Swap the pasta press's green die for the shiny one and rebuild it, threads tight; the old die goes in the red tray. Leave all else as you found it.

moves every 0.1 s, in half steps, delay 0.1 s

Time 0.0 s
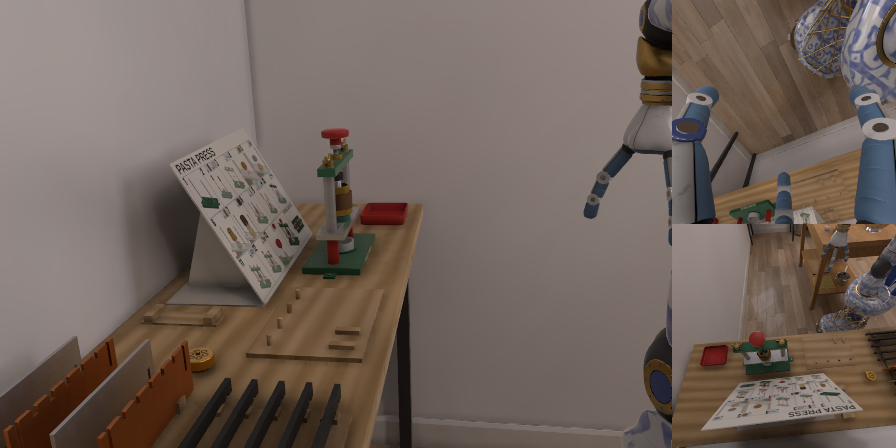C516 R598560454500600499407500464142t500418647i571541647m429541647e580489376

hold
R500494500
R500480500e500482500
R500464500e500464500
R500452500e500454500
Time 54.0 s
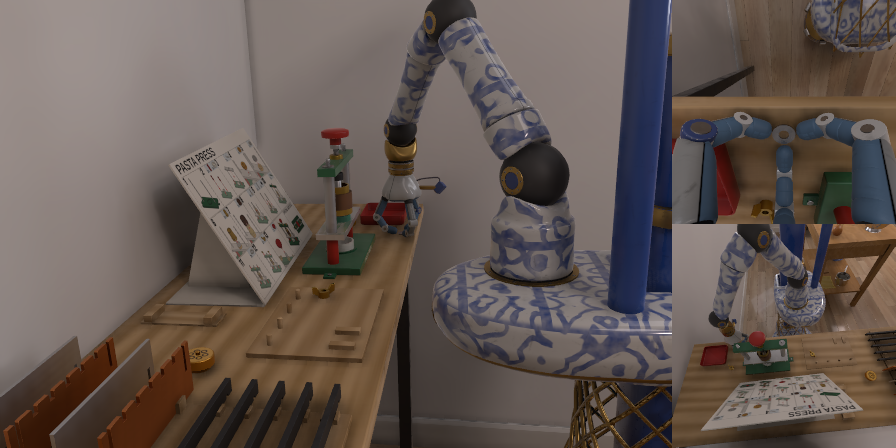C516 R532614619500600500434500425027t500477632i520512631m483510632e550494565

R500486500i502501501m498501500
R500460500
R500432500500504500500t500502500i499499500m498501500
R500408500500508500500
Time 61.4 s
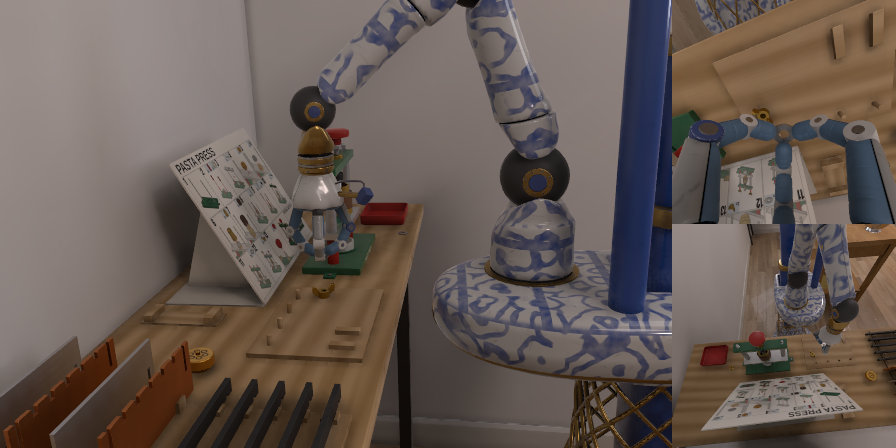C516 R486591514501600501414501450017t500482633i515509633m487507632e549478521

R500580491
R501560498499496502500
R502540501
R501526503
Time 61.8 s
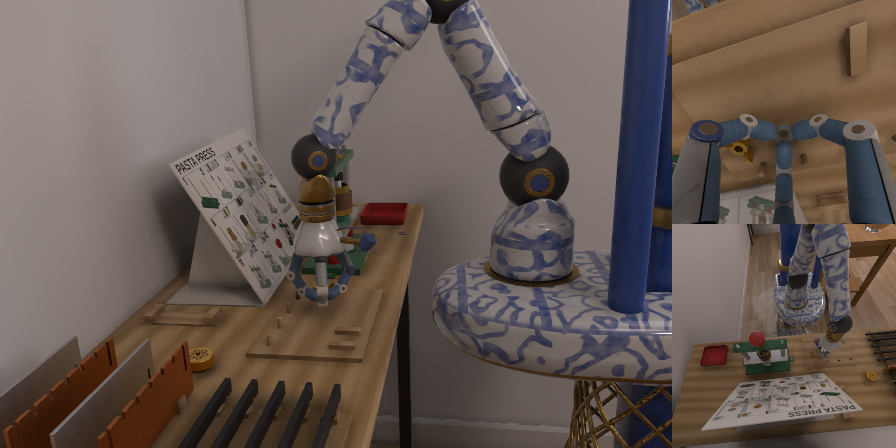C516 R486608511500600500416500445017t500482633i515508633m487508633e537484521

R499514502
hold
hold
R500502500t500502499i497498498m502499499
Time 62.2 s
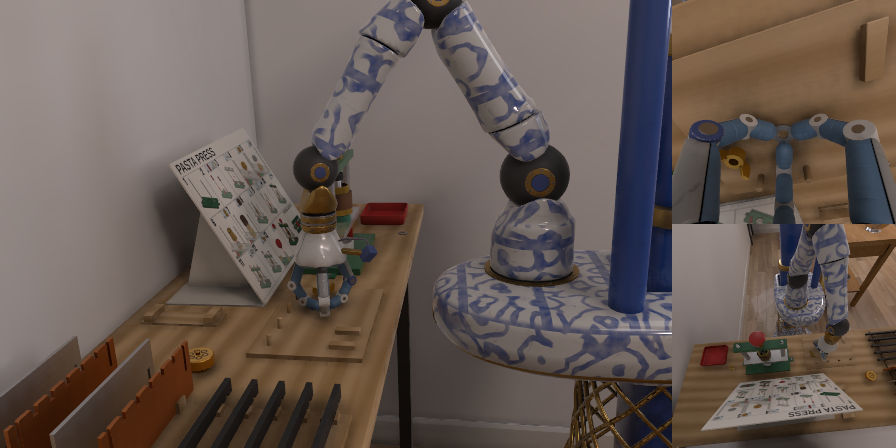C516 R486612511500600500417500445017t500482632i515508633m487508633e535485521

Rt500501500i499500500m501500500
Rt500499500i501500500m499501500
Rt500498500i502501500m498501500
Rt500497500i503501500m497502500
Rt500496500i504502500m496502500
Rt500494501i505504501m493504501
Rt500494501i505504501m492504501
Rt500494501m493504501
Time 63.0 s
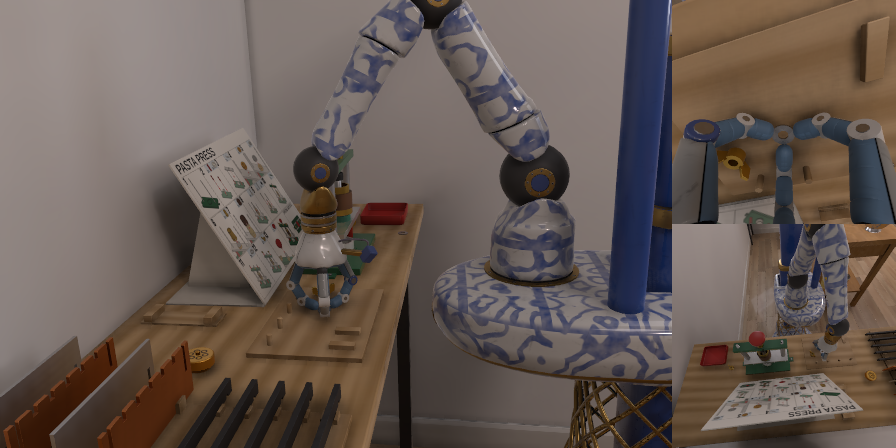C516 R486612511500600500417500445024t500479632i518509632m484510632e535485521

Rt500496501i503503501m494503501
R499486502t500495501i504503501m495503501
R499458502500498500500i504503501
R500426500500490500500
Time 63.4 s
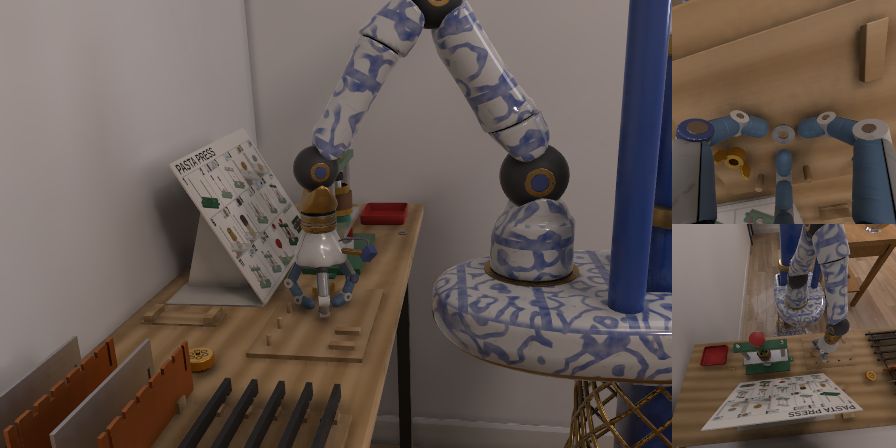C516 R486611511500600500417500445036t500473632i522513633m477513633e535485521

R500402500500480500500t500501500i501500500m500500499
R500390500500472500500t500499500i502501500m499501500
R500384500500468500500
R502384505501466498500t500496500i504502500m496502500
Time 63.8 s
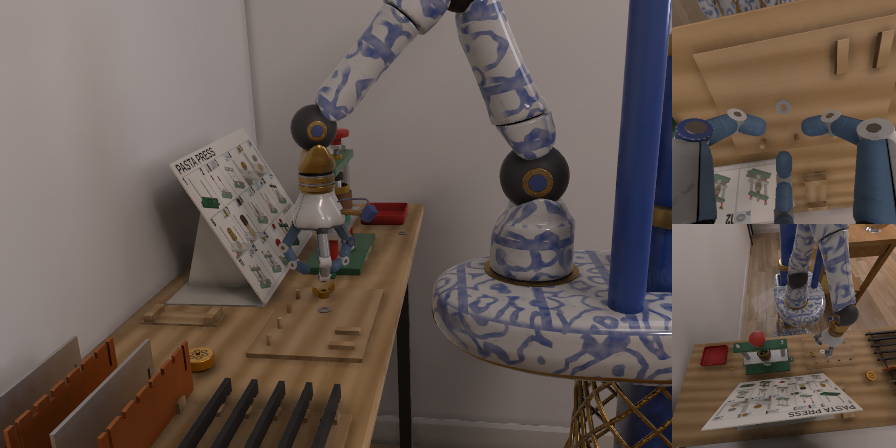C516 R486592511499600500424499435041t500472633i524514633m476514632e549479521

R502386514501464498500
R504394531501464498500t500497501i504502502m496502502
R507406556501464498500t500497503i503502503m497502503
R508422579500466500500t500496505i504503506m496503506
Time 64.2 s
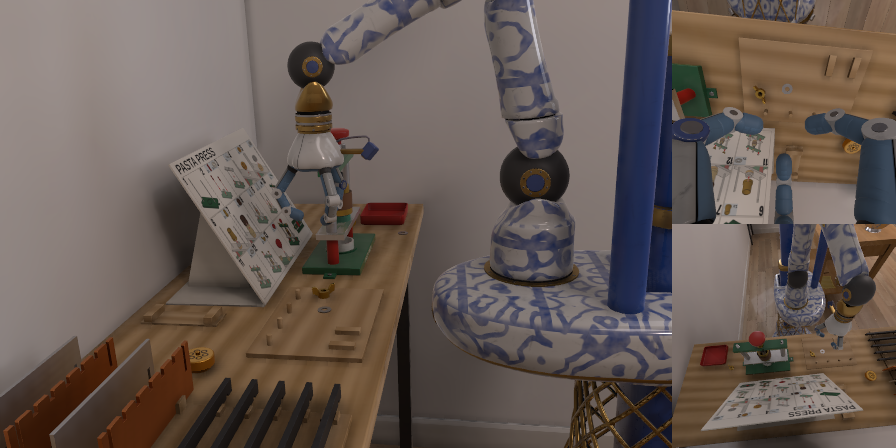C516 R487569514499600500443500418049t500468633i528516633m472516633e562475519

R511436596500466500500
R511446603501466498500t500498503i503502504m497502505
R512450606501466498500t500497504i503501504m497501504
R512452606503466499500t500497504m497501504
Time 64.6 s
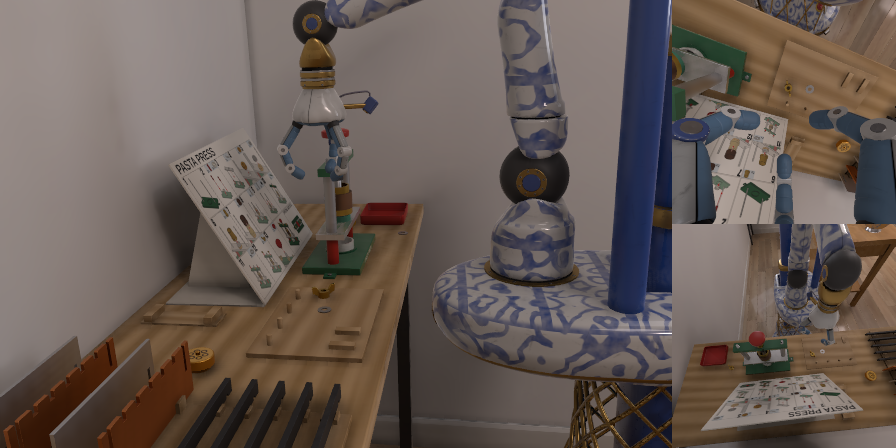C516 R489554532499600499465499406058t500464638i532519639m468519639e567474520

R513452604503464499500t500494506i504502505m496502505
R511452603503464499500t500496504i502501503m498501503
R511452603502466501500t500496504i503502504m498501504
R513452604502466501500t500498502
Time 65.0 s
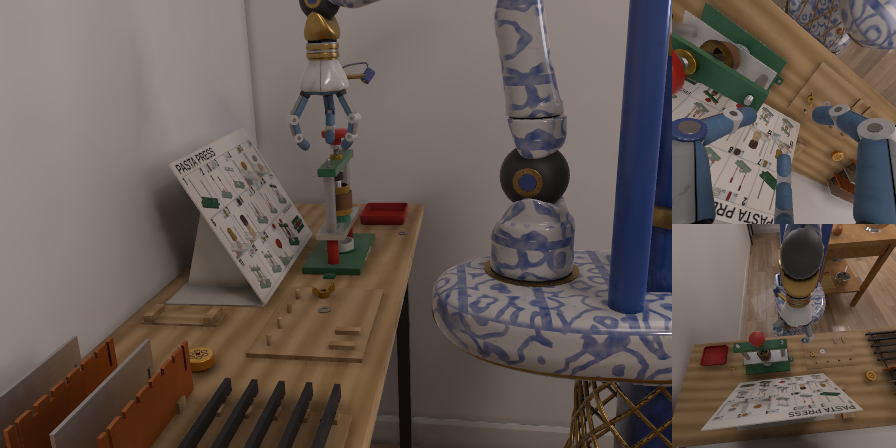C516 R491544554500600500490499400068t500458644i537521644m463521644e566475523

R513454604503466499500
R512464599503466499500
R509482586503466499500
R509506565501470498500
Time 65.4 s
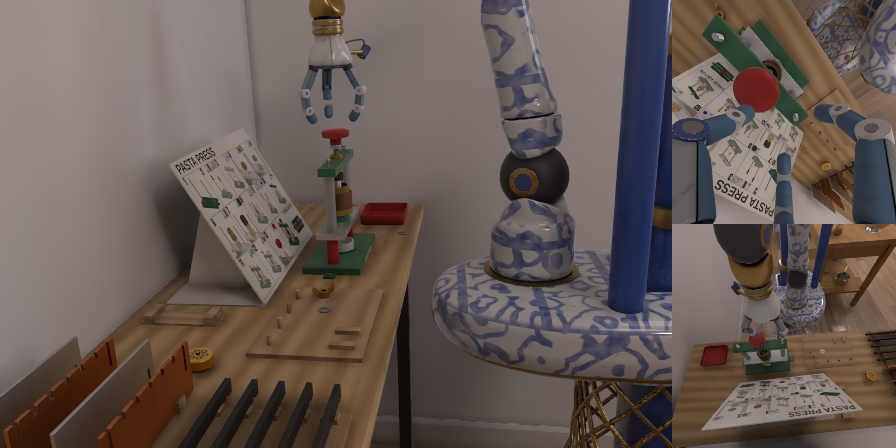C516 R494535576500600500515500401072t500456646i539522646m462522647e560476530

R504530540500478500500
R501532519502488501500
R502518505
hold
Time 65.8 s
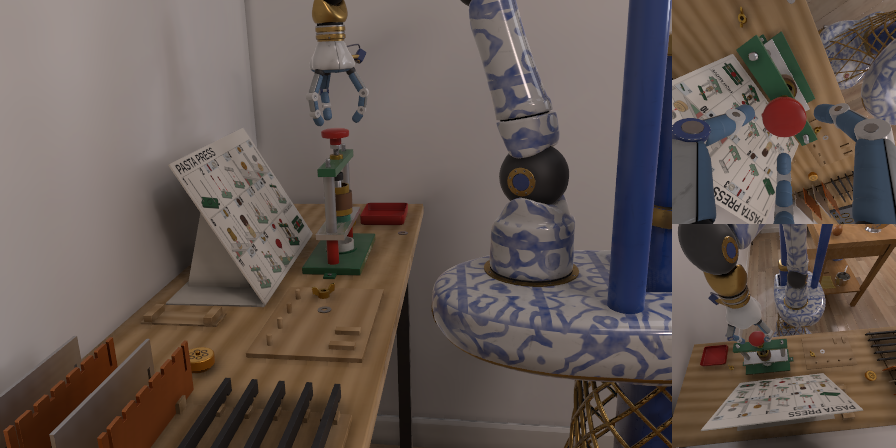C516 R495539586500600499531499405072t500456646i538522647m462522647e557478534

hold
hold
R498516495
R496532491
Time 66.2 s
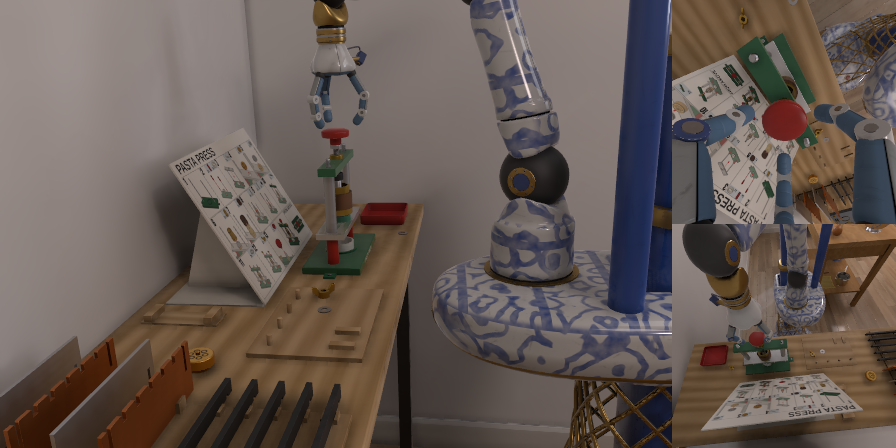C516 R495539586500600500531500405072t500456646i538522647m462522647e557478534

R497540494
R499542497
R500542500
R500538500t500502498i498499498m502499497
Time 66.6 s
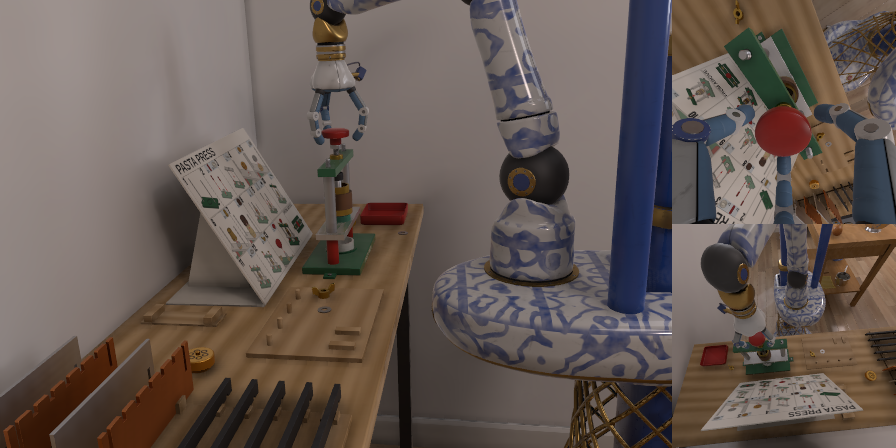C516 R495548585500600500531500405072t500456646i538522647m462522647e557478534

R500526500t500503499i496497499m504498499
R500516500t500510498i488493498m511493497
R500510500t500503495i497498495m502499495
R500510500t500504499i495497498m505497498
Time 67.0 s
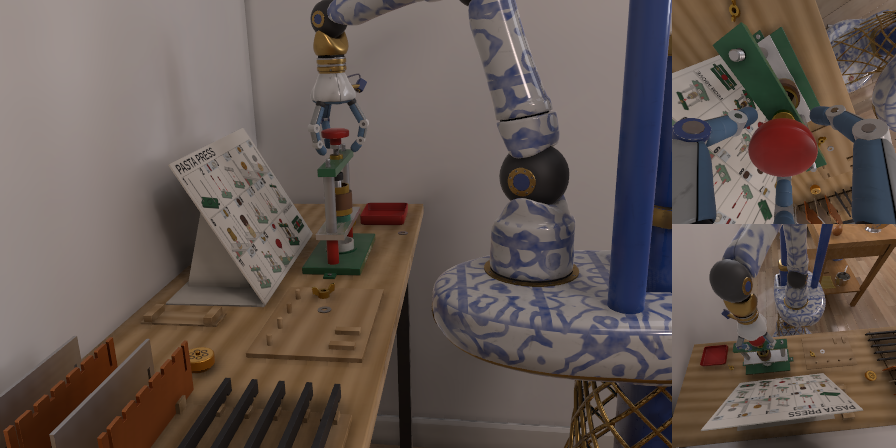C516 R495553585500600500532500405058t500462645i532518645m468518645e557478534

R500510500t500496498i505503498m495503498
R500510500t500501496i500500495m500500495
R500510500t500501494
R500510500t500504494i498499494m502499494
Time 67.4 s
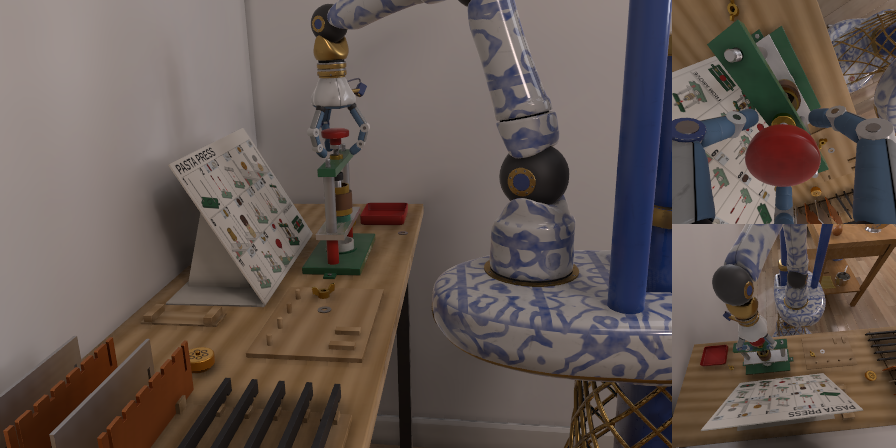C516 R495556585500600500532500405058t500463640i532518640m468518640e557478534

R500510500i497498494m503498494
R500508500i496498495m504498496
Rt500501499
Rt500502498
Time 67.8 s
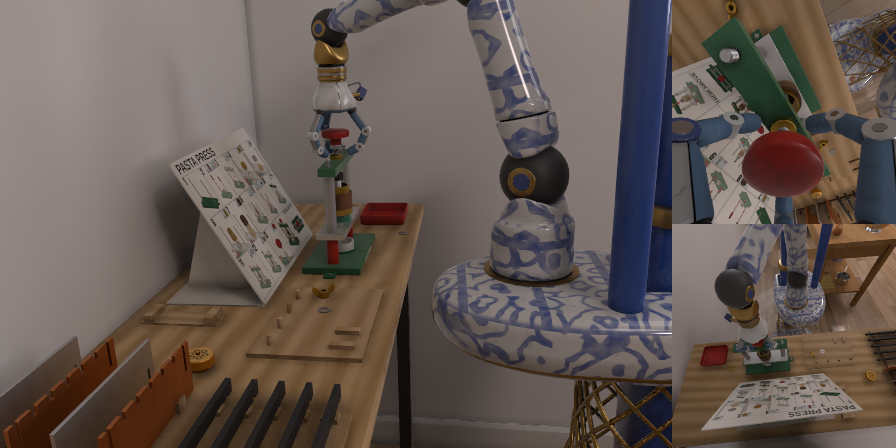C516 R495558585500600500532500405049t500466636i528516633m472516633e556478535

R500500500t500503497i497498500m503498499
Rt500504498i496498500m505497500
Rt500504499i496498500
Rt500503500i496497500m504498500
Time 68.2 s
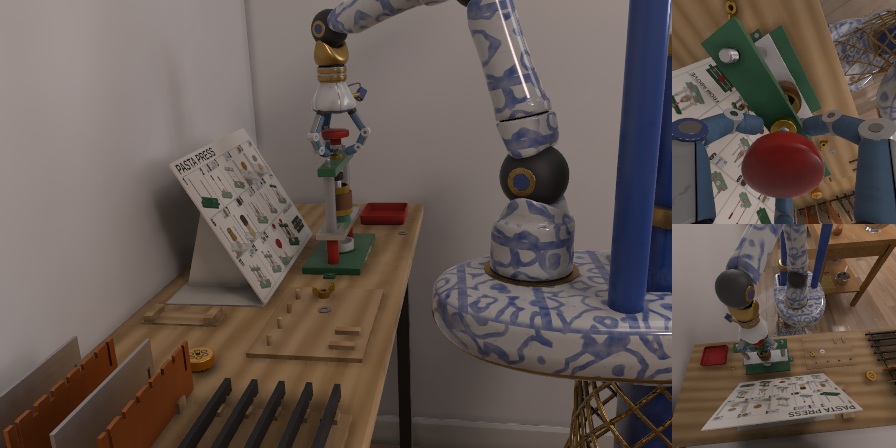C516 R495558585500600500532500405042t500469633i525514633m476514633e556478535

Rt500502500i496497500m505497500
Rt500503500i496497500m505497500
Rt500506500i495498500m505497500
Ri495498500m505497500
